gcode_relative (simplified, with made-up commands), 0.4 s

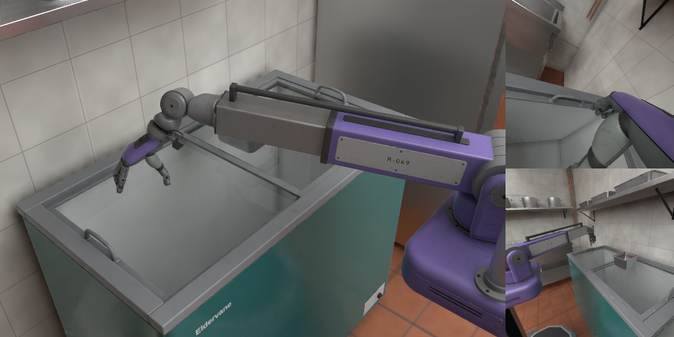R 734 405 999, 0 0 -100, 57 82 0, 93, tips 15 -10 122, 21 104 119, 4 105 123, -13 106 120, -28 102 98. Camera -172 977 1779, 56 -59 -58, -74 -67 -3

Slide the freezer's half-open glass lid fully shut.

M2
